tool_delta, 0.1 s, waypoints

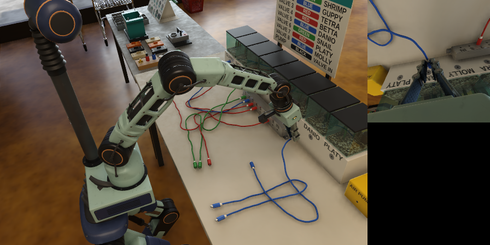R 338 811 864, 34 93 16, -42 0 91, 13. Base. Camera 929, -7 63 77, 99 10 0

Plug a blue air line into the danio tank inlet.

R483496520505499509487 B500500500
